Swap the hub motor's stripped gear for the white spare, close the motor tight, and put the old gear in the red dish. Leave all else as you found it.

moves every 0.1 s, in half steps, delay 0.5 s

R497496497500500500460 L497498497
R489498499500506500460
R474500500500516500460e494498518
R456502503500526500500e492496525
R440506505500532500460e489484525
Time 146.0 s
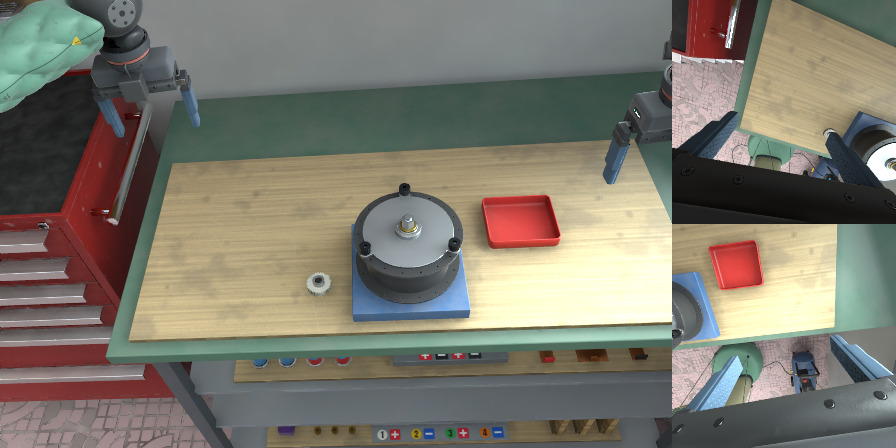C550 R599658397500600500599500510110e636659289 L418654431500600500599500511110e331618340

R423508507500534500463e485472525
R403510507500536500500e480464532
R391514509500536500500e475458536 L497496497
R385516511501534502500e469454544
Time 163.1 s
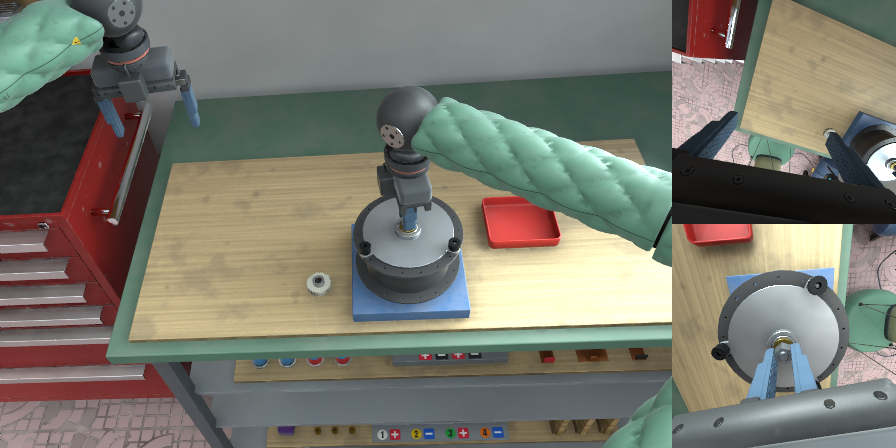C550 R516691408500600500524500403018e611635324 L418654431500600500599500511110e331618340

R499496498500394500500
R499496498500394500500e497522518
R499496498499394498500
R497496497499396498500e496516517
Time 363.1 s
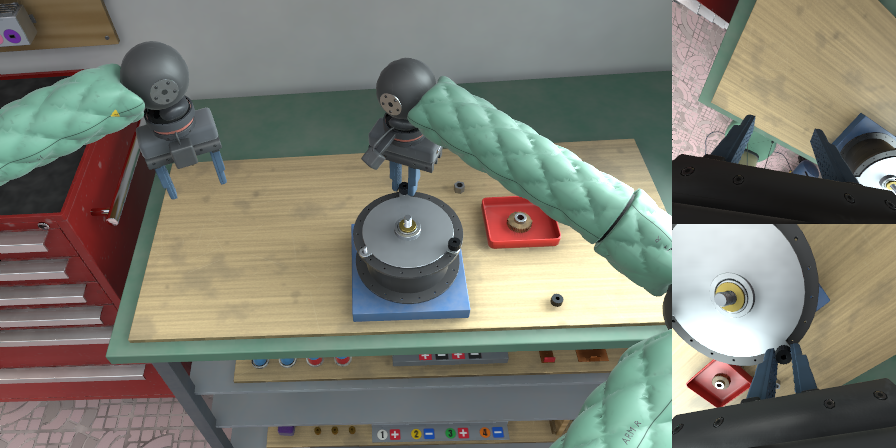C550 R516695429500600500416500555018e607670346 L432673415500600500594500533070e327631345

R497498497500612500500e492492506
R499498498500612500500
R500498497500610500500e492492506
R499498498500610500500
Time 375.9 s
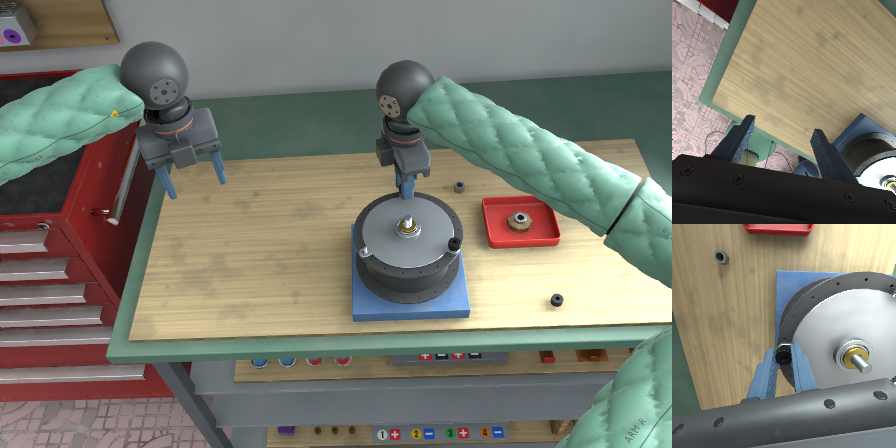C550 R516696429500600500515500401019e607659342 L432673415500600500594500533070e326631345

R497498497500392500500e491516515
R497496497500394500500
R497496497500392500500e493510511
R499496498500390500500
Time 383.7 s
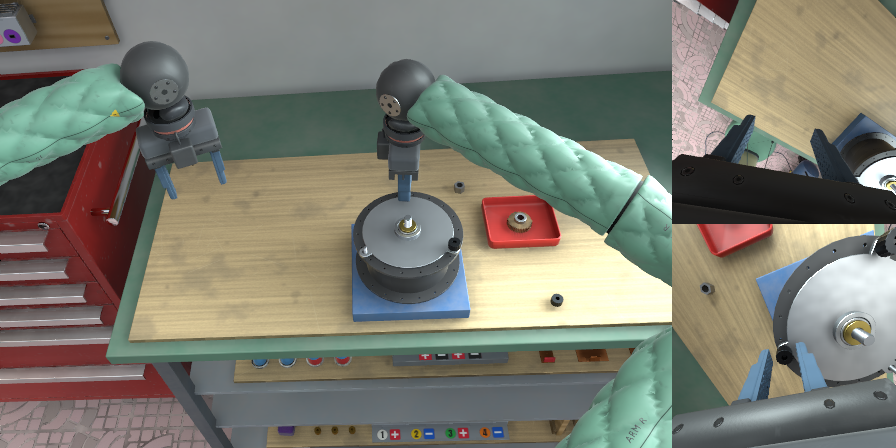C550 R516695429500600500487500401031e607658342 L432673415500600500594500533070e326631345

R569478451500440500500
R582488443500440500500
R591498438499442498500e555534434
R594506435499442498500e556534426
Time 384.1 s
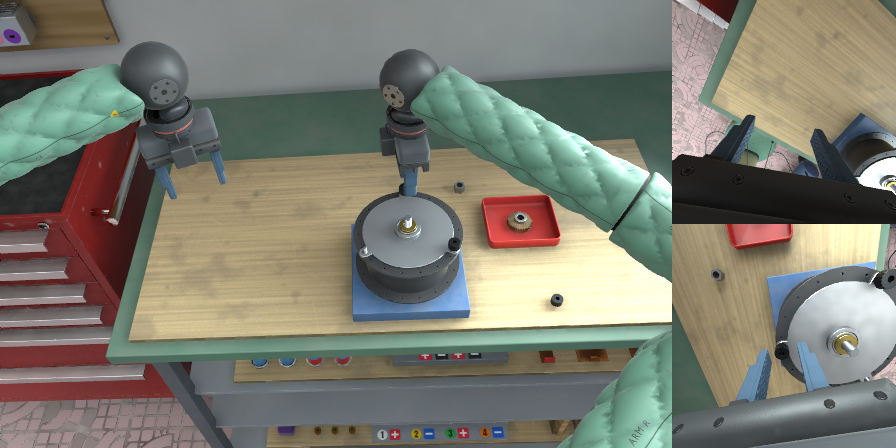C550 R517691428500600500509500400034e607656341 L432673415500600500594500533070e326631345

R593514434500442500500
R592522435500440500500
R593530437499440498500
R588540440499442498500
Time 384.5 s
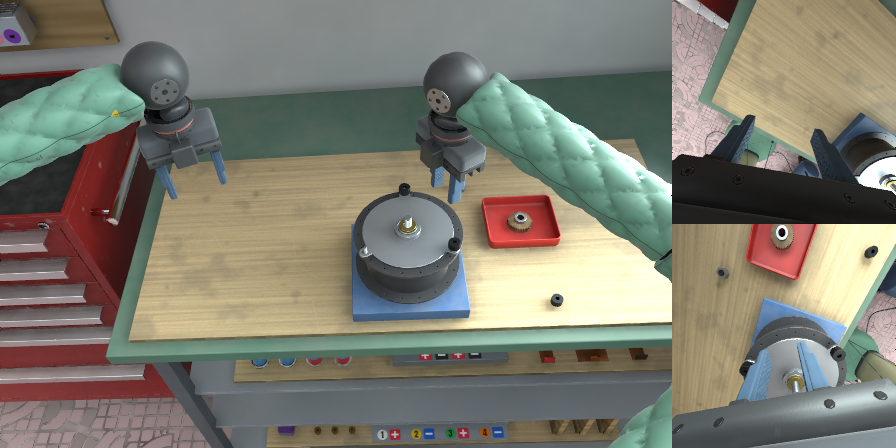C550 R535687416500600500557500418034e618661330 L432672415500600500594500533070e326631345

R581550444500442500500
R570560450500440500500
R558566457499440498500
R540566470499440498500
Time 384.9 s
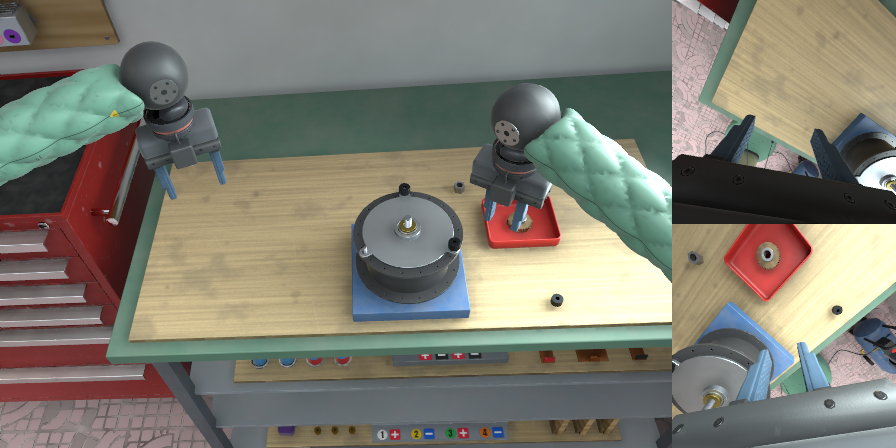C550 R556691402500600500588501452034e631671311 L432672415500600500594500533070e326631345

R523560481500442500500
R511546491500448500500
R503530495500460500500
R499516498500478500500
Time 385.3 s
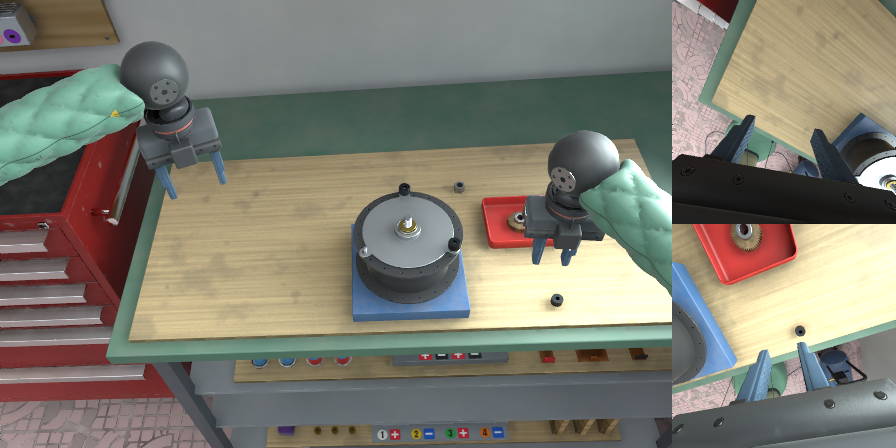C550 R573704391500600500600500494034e639683292 L432672415500600500594500533070e326631345

hold
R497496497502498499500
hold
hold
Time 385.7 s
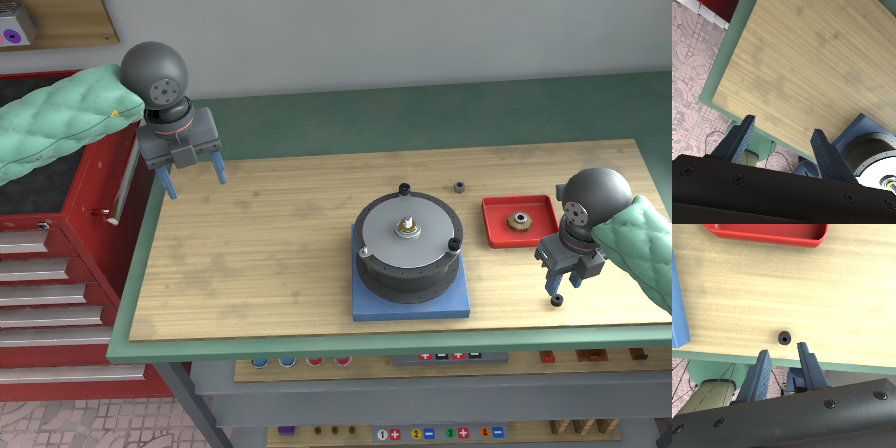C550 R578716388500600500594500534034e642688283 L432673415500600500594500533070e326631345

hold
hold
R497496500
hold
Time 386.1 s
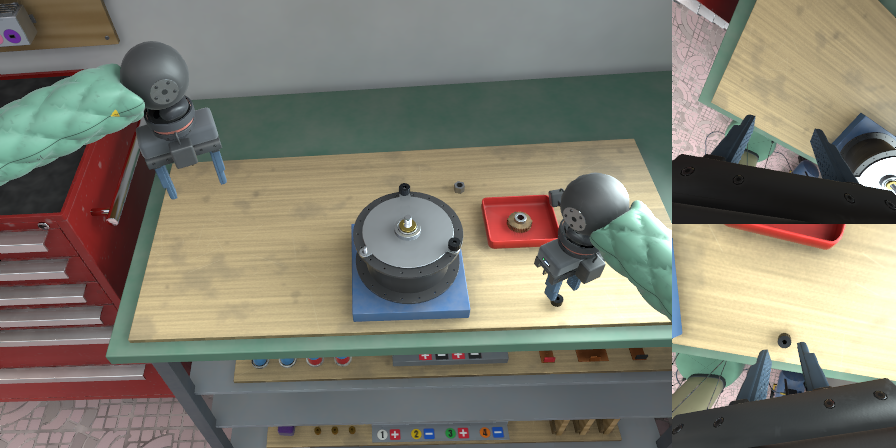C550 R578718388500600500591500541034e642689282 L432673415500600500594500533070e326631345

hold
R499496498
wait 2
R499502498
R499510498
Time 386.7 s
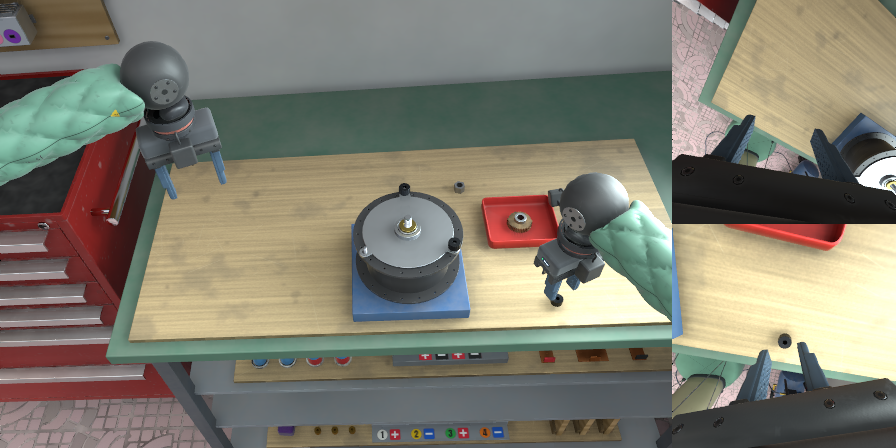C550 R578718388500600500591500541034e642689282 L432673415500600500594500533070e326631345

R499516498
R499522498
R499526498
R500528497
R499520498
R499512498
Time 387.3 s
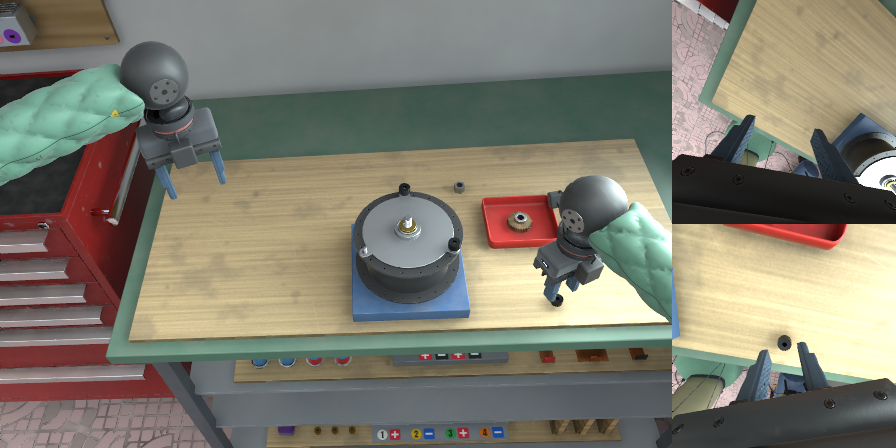C550 R578720388500600500591500541034e642689282 L432673415500600500594500533070e326631345

hold
hold
R499496498500500500466
hold
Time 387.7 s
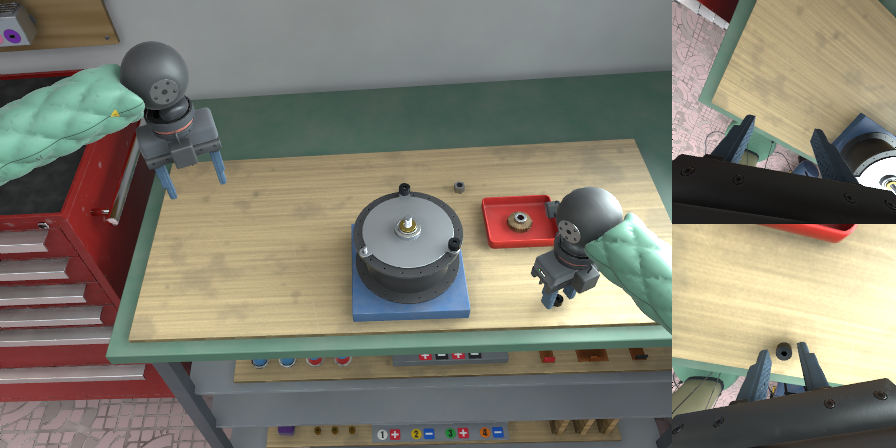C550 R578726388500600500591500541034e642690281 L432673415500600500594500533070e326631345

hold
hold
hold
hold
hold
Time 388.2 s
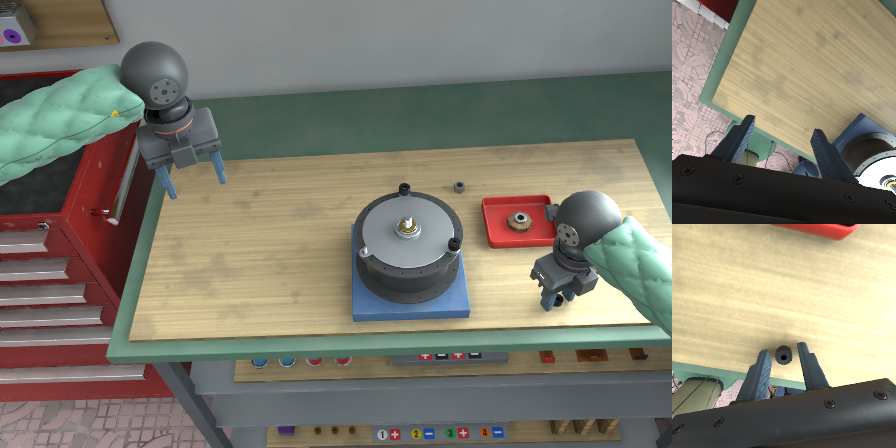C550 R578727388500600500591500541034e642690281 L432672415500600500594500533070e326631345

hold
R497492497
R497488497500498500500
R499482498500482500500
R499476498500460500500
R497470497500444500500
R497462497500434500500
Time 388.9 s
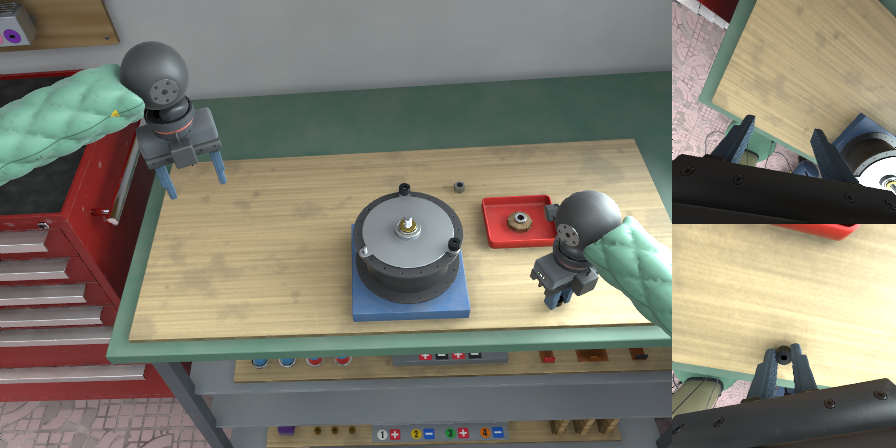C550 R578727388500600500591500541018e642690281 L432673415500600500594500533070e326631345

R494450499500430500500
R487438500500428500500
R472428500500428500500e490474539 Le509506508
R456420503502430499500
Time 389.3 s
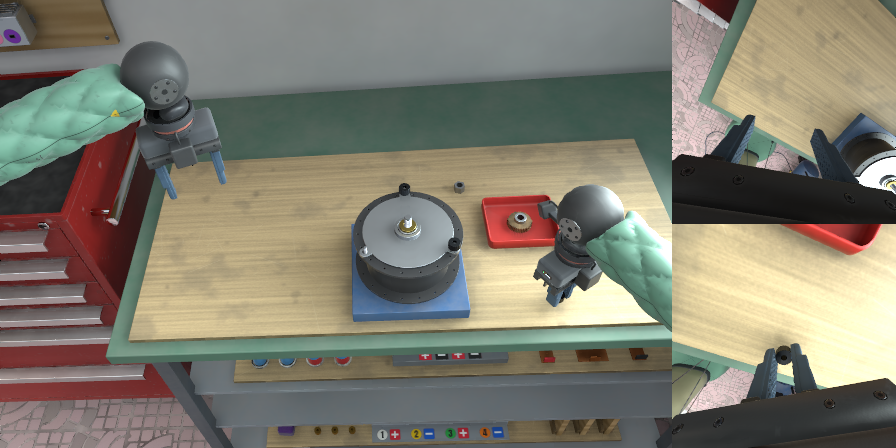C550 R578725388500600500584500554018e642690281 L432673415500600500594500533070e326631345

R434408505502422499500
R417418506499424498500
R408434508500428500500
R402442510500428500500
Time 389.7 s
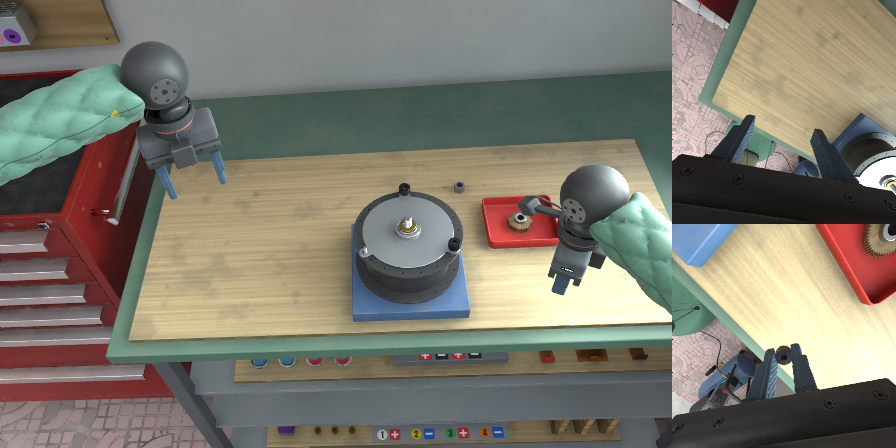C550 R577713389499600500540500592018e642688284 L432672415500600500594500533070e326631345

R397452510498430501500e462452580
R392458511498430501500e458452581
R391464509500428500500e454458582
R391472509501430502500e449462580
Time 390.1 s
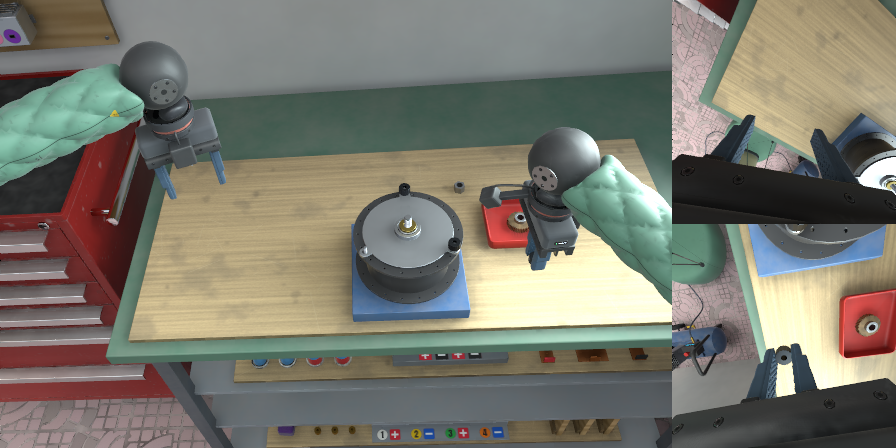C550 R562696390500600500485500599018e638680295 L432673415500600500594500533070e326631345

R390480510501428502500
R387486510500428500500
R394496509500430500500
R401506509501428502500e443488573
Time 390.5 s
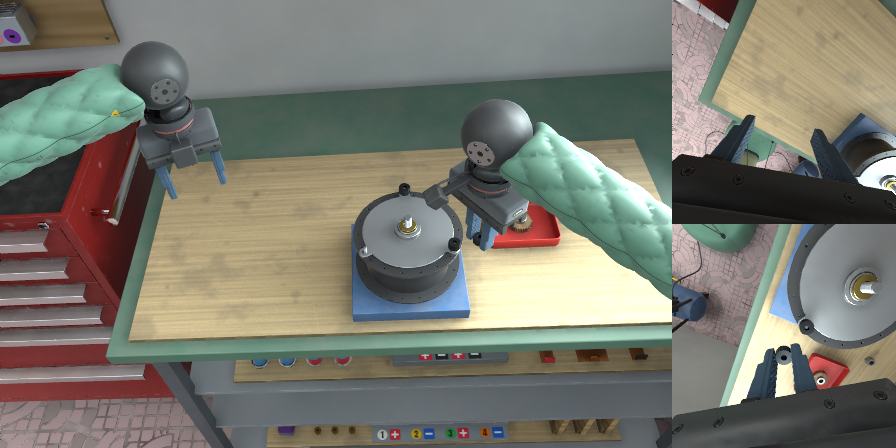C550 R539686393501600499436501577018e630670312 L432673415500600500594500533070e326631345

R418516508500428503500e453498559
R437522505498430501500e463506549
R463528502500440500500e475514533
R480526498501452502500
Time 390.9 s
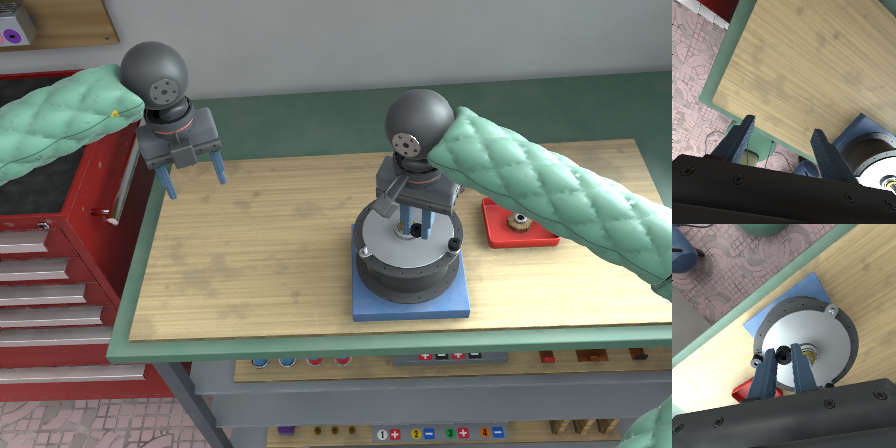C550 R515683396501600500405501532018e619662329 L432673415500600500594500533070e326631345

R492514496501474502500
R497504497500492500500
hold
hold
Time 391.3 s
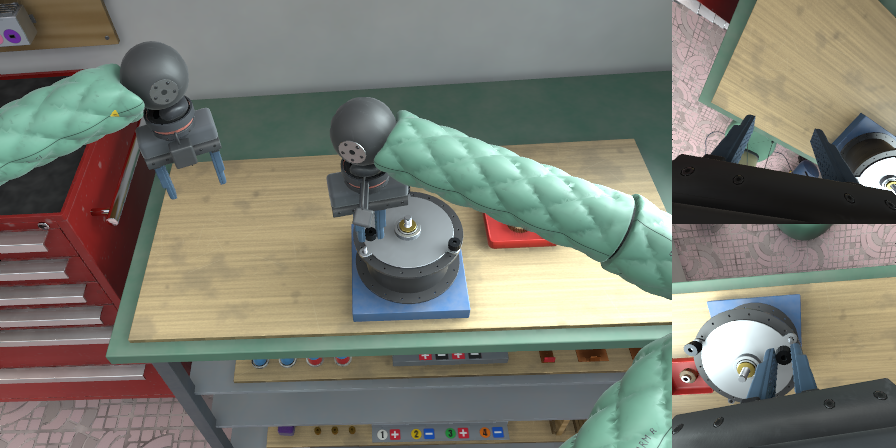C550 R499688398500600499402500479018e609661341 L432673415500600500594500533070e326631345

hold
R499496498
R499496498500498500500
R497500497500484500500
